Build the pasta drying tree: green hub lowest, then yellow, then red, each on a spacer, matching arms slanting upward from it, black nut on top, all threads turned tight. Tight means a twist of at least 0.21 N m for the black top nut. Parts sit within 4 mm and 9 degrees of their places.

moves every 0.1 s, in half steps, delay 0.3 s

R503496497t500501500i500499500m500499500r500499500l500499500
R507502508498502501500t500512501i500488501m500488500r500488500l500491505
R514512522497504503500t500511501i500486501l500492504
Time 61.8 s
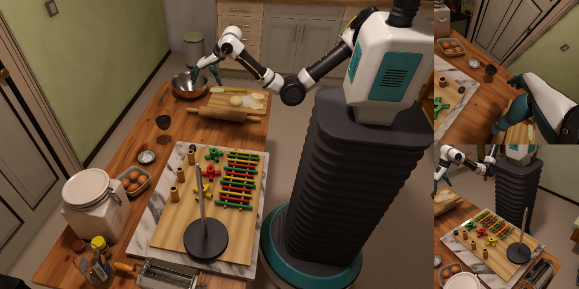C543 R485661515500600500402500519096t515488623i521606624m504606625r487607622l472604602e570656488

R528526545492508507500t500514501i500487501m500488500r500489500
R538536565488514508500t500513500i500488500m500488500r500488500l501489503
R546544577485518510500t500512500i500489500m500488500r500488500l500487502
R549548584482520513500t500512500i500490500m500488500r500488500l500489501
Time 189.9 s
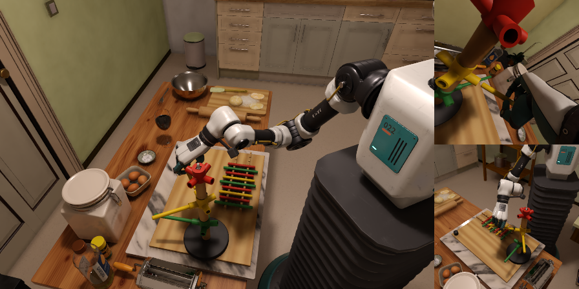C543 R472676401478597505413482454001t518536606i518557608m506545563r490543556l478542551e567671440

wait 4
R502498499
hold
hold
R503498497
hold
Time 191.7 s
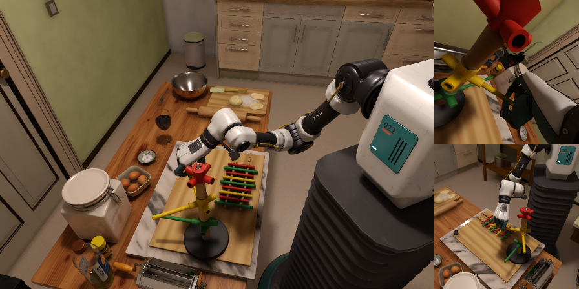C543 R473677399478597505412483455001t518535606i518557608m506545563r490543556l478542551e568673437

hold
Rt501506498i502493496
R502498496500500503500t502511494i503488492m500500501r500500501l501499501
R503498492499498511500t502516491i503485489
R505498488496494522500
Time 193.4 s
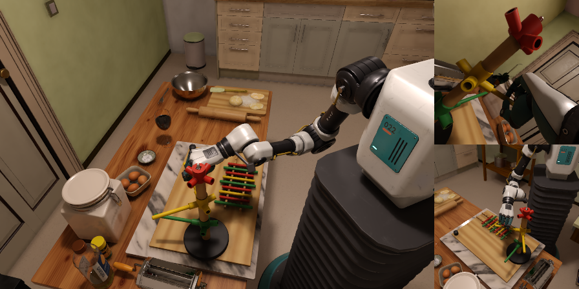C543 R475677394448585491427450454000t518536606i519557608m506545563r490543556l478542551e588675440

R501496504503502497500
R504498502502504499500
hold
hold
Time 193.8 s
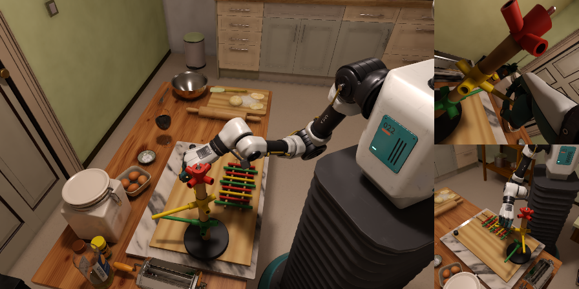C543 R475678394462592499419466453000t518536606i519557608m506545563r490543556l478542551e579676434

hold
hold
R500496497498500501500t502512495i503487492
R500496500497500500500t501504499i501495498
R500496500t500499500i500501500
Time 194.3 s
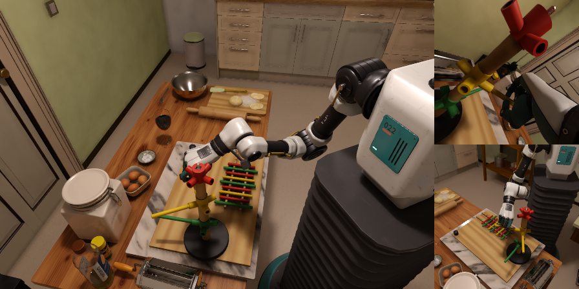C543 R476678395462593500418466454000t518536606i519557608m506545563r490543556l478542551e579676433

R502492499t500497500i500503500
R505480503t500495500i500505500
R512468508t500492501i499508499m500499505r500498503l500498504
R529470518502496499500t499496501i499506500m500498507r500499503l500499503
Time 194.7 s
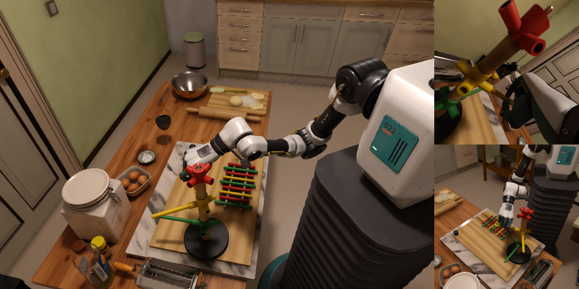C543 R476677395462593498418466454001t518535606i518557608m506545563r490543556l478542551e579676435

R546484526505494496500t499498500i499503500m500499508r500498506l501498506
R561520534506492492500m500500506r500499503l500500503
R564556537509492489500m500500504r500500502l500500503
R553580536515490484500m500500503r500500502l500500502
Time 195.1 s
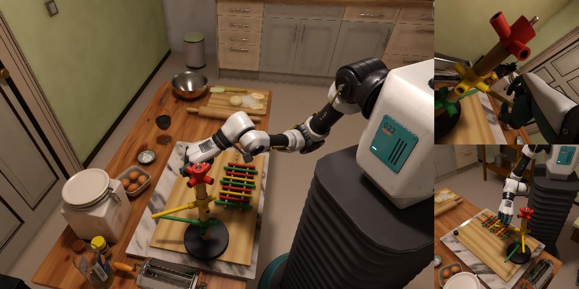C543 R478673397462593498418466453011t518528607i518565608m506544567r490542558l478541553e578673442

R536592535520490480500
R510598533523492475500r500500502
R492602533526494469500r500500502l501500501
R480596528529494467500
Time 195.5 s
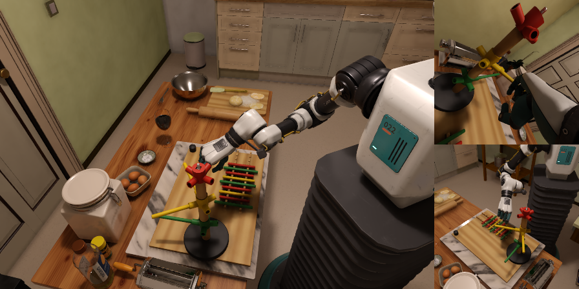C543 R491683405469595503419476446010t517529606i517565608m506543573r490541562l478540557e587662462

R478584524528496468500
R488564516520496474500r500499501l500499501
R498542513514498483500
R502518506
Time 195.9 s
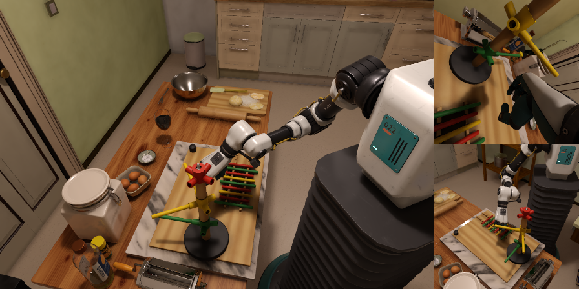C543 R491704413489597519420503440010t517529606i517565608m506543574r490541565l479540559e586668453

R503504500
R502498499
hold
hold
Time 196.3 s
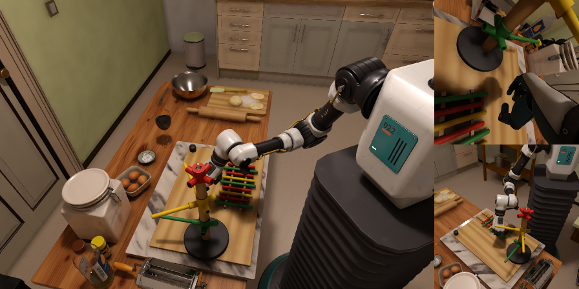C543 R490714417502596529422520440010t517529606i517565608m506543574r490540566l478539560e581672444

hold
B499500501
B492500506
B479500516
B465500528
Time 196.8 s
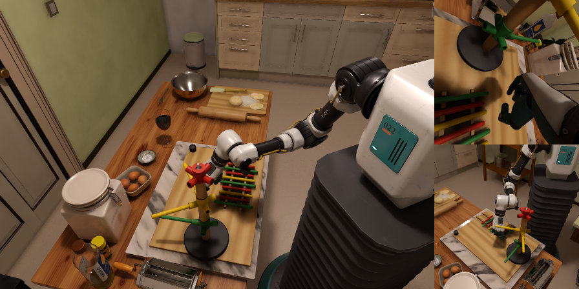C543 R490714417501596529422520440010t517529606i517565608m506543574r490540566l478539560e582673444

R511492504501500502500 B452500537
B444499543
B442499544
B445499543
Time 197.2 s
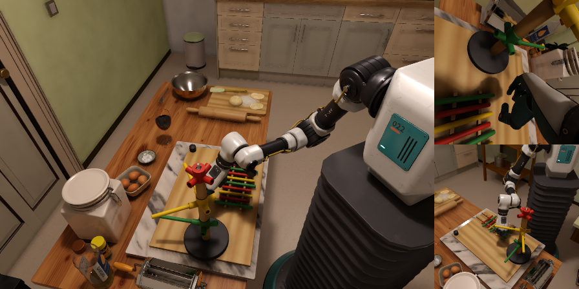C543 R497714413500596530426520436010t517529606i517565608m506543574r490540566l478539560e586672446

B451499539
B461499531
B474499521
B490500509
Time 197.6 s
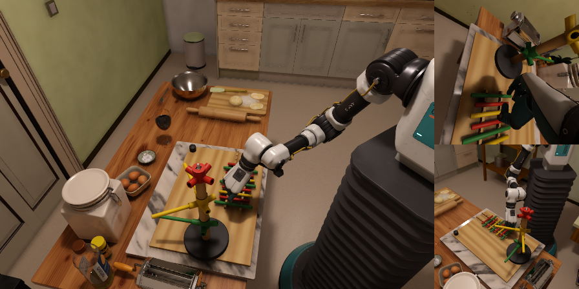C543 R516713409495595530435520426010t517529606i517565608m506543574r490540566l478539560e598673452

R496500493
hold
hold
hold
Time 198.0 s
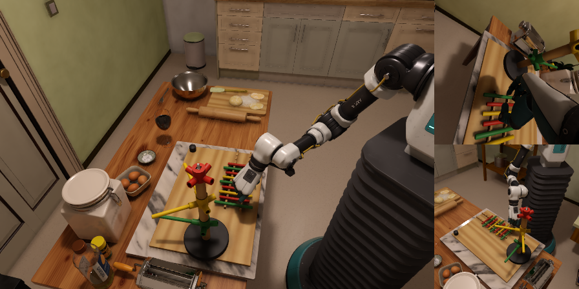C543 R522714407494595529439520423010t517529606i517565608m506543574r490540566l478539560e603673454

hold
hold
hold
hold
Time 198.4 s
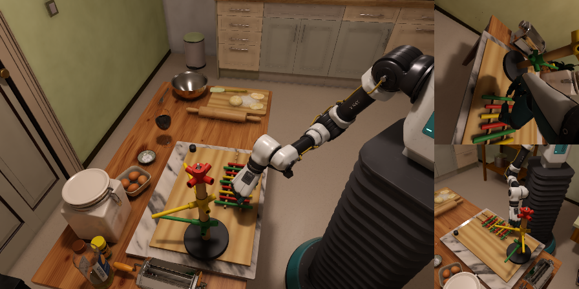C543 R521714406494595530439520423010t517529606i517565608m506543574r490540566l478539560e603673455

hold
R490510498500492494500t500501500i500499500
R482522497501484489500
R475530498503472482500
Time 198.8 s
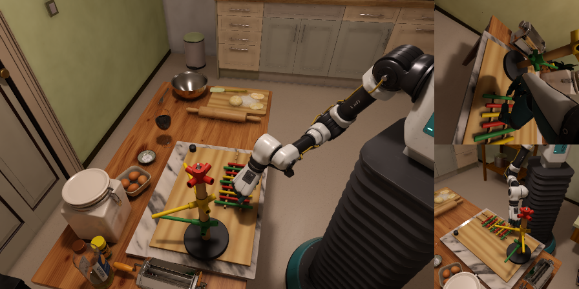C543 R522714407494595529439520423010t517529606i517565608m506543574r490540566l478539560e604673455

R473532497506464476500
R472532498505460475500
R473530497503462476500
R477526498503472482500
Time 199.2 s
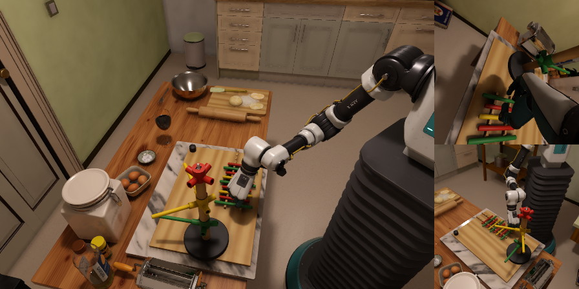C543 R518719407499595530453526416009t517530606i517565608m506543574r490540566l478539560e598672453

R485518497501482489500
R493510498500492494500
R499502498
R502498499500498500500
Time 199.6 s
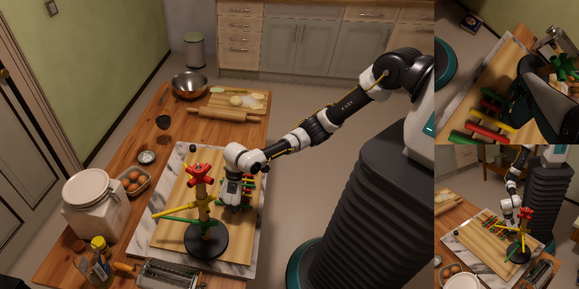C543 R513726407506594533479534408009t517530606i517565608m506543574r490540566l478539560e586670445

hold
hold
hold
hold
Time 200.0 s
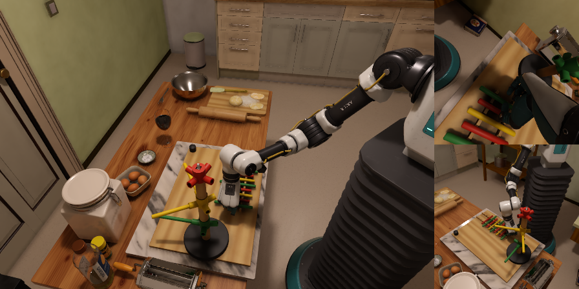C543 R512727407507594533482534408009t517530606i517565608m506543574r490540566l478539560e584670442

R505504506t500501499i500498499
R510512512501502502500t501504498i501496498m500500498r500500499l501500498
R511522509t500501499i500498499m499500500r500500501l501500500
R505524503t500503499i500496499m500500499r500500499l500500499
R502520499t500499501i500501501m500500501r500500501l500500501
R500514497
